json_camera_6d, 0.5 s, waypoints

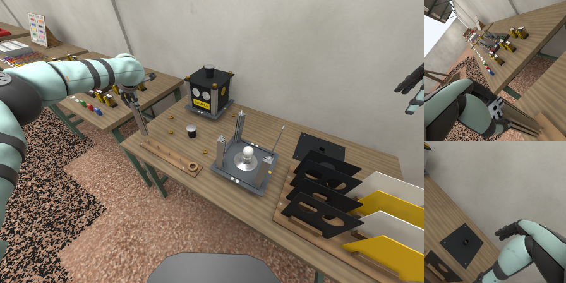R 432 -96 338, 0 68 74, 53 -63 57, 81, tips 13 -10 103, 18 89 104, 3 90 105. L -333 -152 647, 0 67 74, 85 39 -36, 24, tips 13 -19 104, 17 -56 106, 3 -56 105. Base. Head 2 42. Camera 1394, 0 -67 -74
{"right": {"position": [0.432, -0.096, 0.338], "rotation": [-0.850, -0.385, 0.359, 0.526, -0.628, 0.574], "gripper": 0.081, "thumb": [0.013, -0.010, 0.103], "index": [0.018, 0.089, 0.104], "middle": [0.003, 0.090, 0.105]}, "left": {"position": [-0.333, -0.152, 0.647], "rotation": [0.531, -0.627, 0.571, 0.848, 0.392, -0.358], "gripper": 0.024, "thumb": [0.013, -0.019, 0.104], "index": [0.017, -0.056, 0.106], "middle": [0.003, -0.056, 0.105]}, "base": [0.000, 0.000, 0.000], "head": [0.033, 0.730]}

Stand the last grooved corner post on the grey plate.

{"right": {"position": [0.432, -0.096, 0.339], "rotation": [-0.850, -0.385, 0.359, 0.526, -0.628, 0.573], "gripper": 0.081, "thumb": [0.013, -0.010, 0.103], "index": [0.018, 0.089, 0.104], "middle": [0.003, 0.090, 0.105]}, "left": {"position": [-0.262, -0.243, 0.518], "rotation": [0.530, -0.625, 0.573, 0.848, 0.390, -0.359], "gripper": 0.009, "thumb": [0.015, -0.035, 0.100], "index": [0.017, -0.043, 0.102], "middle": [0.004, -0.053, 0.104]}, "base": [0.000, 0.000, 0.000], "head": [0.035, 0.729]}
